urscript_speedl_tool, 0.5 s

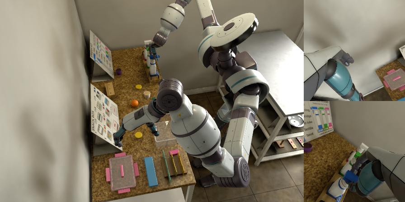R -19 1173 1596, 1 100 1, -28 -1 96, 23, tips 22 36 153, 33 80 154, 8 78 154. L -75 764 530, 0 100 0, 98 0 21, 119, tips 21 14 152, 30 -130 154, 6 -130 154. Base. Camera 1398, -2 73 68, 100 3 0

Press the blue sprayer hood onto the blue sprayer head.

speedl(in_tool([0.000, 0.000, 0.000, 0.00, 0.00, 0.00]), a=5) # right
rq_move(195) # right
set_thumb([-0.005, -0.072, 0.022]) # right
set_index([0.001, 0.037, 0.010]) # right
set_middle([0.000, 0.044, 0.018]) # right
speedl(in_tool([0.000, 0.000, 0.000, 0.00, 0.00, 0.00]), a=5) # left
rq_move(0) # left
set_thumb([0.000, 0.000, 0.000]) # left
set_index([0.000, 0.000, 0.000]) # left
set_middle([0.000, 0.000, 0.000]) # left
set_base([0.000, 0.000, 0.000])
